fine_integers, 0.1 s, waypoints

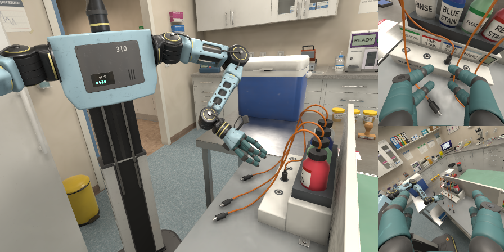R 508 -200 567, 7 96 -29, 89 -19 -41, 112, tips 19 -66 131, 19 66 131, -19 66 131, -19 -66 131. L 427 346 98, 74 39 -55, 58 -79 21, 25, tips 19 21 131, 19 -21 131, -19 -21 131, -19 21 131. Base. Camera 875 -164 491, -81 45 -37, 52 85 -10
50790,-19959,56722,-16810,-9829,-8225,11170,1857,-6585,13116,1857,6568,13122,-1857,6568,13122,-1857,-6569,13122,42735,34587,9847,-24844,-9643,-14357,2520,1853,2055,13100,1857,-2085,13078,-1857,-2076,13087,-1857,2121,13149,0,0,0

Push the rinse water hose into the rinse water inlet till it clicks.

50836,-19996,56685,-16812,-9840,-8235,11170,1857,-6583,13116,1857,6567,13122,-1857,6567,13122,-1857,-6567,13122,41714,34226,9067,-25681,-13316,-10045,2632,1853,2052,13103,1857,-2105,13077,-1857,-2108,13064,-1857,2147,13148,1,-9,0
